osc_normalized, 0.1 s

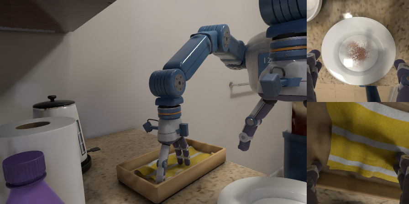R 672 -41 39, -2 1 -100, -91 -42 1, 126, tips 0 -74 145, 12 74 147, -12 73 147. L 659 225 162, 0 0 -100, 0 -100 0, 126, tips 0 75 145, 12 -74 147, -12 -74 147. Camera 1006 357 302, -57 -81 -14, -81 58 -6

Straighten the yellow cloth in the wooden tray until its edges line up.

[0.010, 0.003, 0.098, 0.000, 0.000, 0.000, -1.00, 0.000, 0.000, 0.000, 0.000, 0.000, 0.000, 0.000, 0.000, 0.000, 0.000, 0.000, 0.000, 0.000, 0.000, 0.000, -1.00, 0.000, 0.000, 0.000, 0.000, 0.000, 0.000, 0.000, 0.000, 0.000]
